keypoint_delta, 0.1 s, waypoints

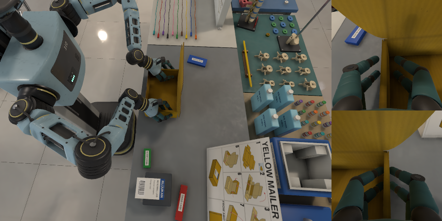R 5 785 320, 76 65 -5, -6 -1 -100, 6, tips 19 -12 129, 19 11 128, -19 11 129, -19 -10 128. L 16 786 558, 76 65 2, -6 11 -99, 30, tips 19 23 131, 19 -24 131, -19 -23 131, -19 23 131. Base. Camera 825, -1 92 40, 100 1 0

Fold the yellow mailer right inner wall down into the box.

R501510500505494494506494503t500502500i500496499m500495498r500503499 L502507501508492496507491505t500500500i500500500m500500500r500500500 B500500500
